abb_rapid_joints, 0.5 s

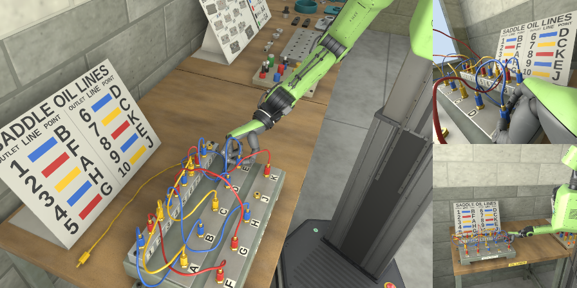R joints -26 26 106 -20 79, 417 -266 65, 52 46 -72, 74 -66 12, 3, tips 23 34 105, 19 59 108, 6 45 63, -11 43 56. Torso joints 870. Base. Camera 906 168 706, -52 -55 -65, -75 67 3
MoveAbsJ [-26.4,25.8,106.2,-20.4,78.9], vmax, fine, tool0;
g_MoveTo 3.4;
Set_thumb [22.6,33.6,105.1];
Set_index [19.2,59.5,108.1];
Set_middle [6.5,44.7,63.1];
Set_ring [-10.7,43.3,55.8];
Set_torso [870.2];
Set_base [0.0,0.0,0.0];

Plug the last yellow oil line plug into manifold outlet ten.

MoveAbsJ [-26.4,25.8,105.9,-20.2,79.0], vmax, fine, tool0;
g_MoveTo 23.6;
Set_thumb [17.4,19.9,106.1];
Set_index [16.8,73.1,107.8];
Set_middle [6.5,44.7,69.1];
Set_ring [-9.7,40.8,63.4];
